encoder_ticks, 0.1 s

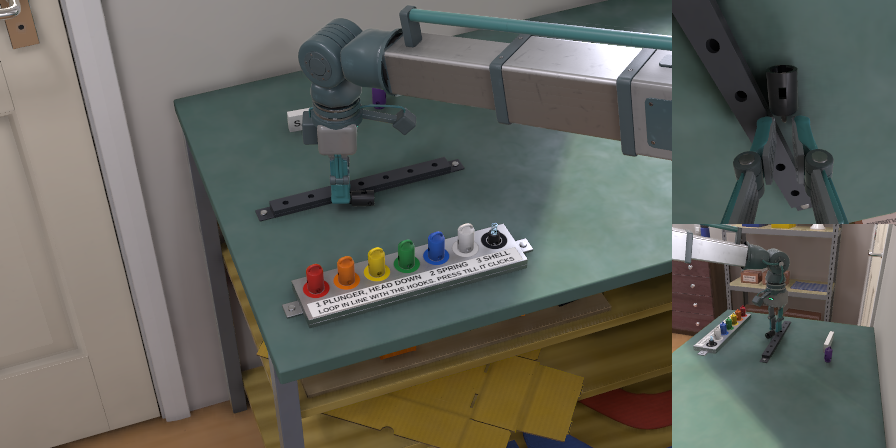R joints 30 78 136 136 0 -78 146, 672 -358 29, 1 0 -100, -7 100 0, 13. Torso joints 695. Base. Camera 523 847 1059, 10 -74 -67, -100 -9 -5
2390,2939,136,136,2051,1161,3711,13,695,0,0,2048

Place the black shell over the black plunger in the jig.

2390,2939,136,136,2051,1161,3711,0,695,0,0,2048
